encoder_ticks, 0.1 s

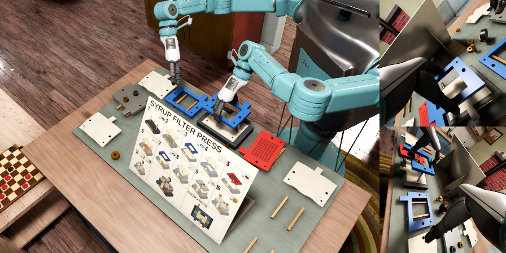R joints 91 40 -60 69 100 -82 -46, 618 -229 166, 0 0 -100, 30 95 0, 96, tips 15 -12 123, 21 106 124, 4 106 125. L joints 115 4 -100 99 69 -99 120, 509 -4 132, -2 1 -100, -89 -45 1, 94, tips 14 10 124, 22 -99 125, 5 -99 125. Torso joints 203. Base. Camera 885 659 1012, -20 -58 -79, -93 37 -3
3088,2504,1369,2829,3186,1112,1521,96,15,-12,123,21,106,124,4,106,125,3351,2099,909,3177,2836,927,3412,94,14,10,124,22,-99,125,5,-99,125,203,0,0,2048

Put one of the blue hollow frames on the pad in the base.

3088,2504,1369,2830,3186,1112,1521,96,15,-12,123,21,106,124,4,106,125,3351,2098,911,3173,2841,926,3406,79,14,-24,127,21,-79,126,4,-86,125,203,0,0,2048
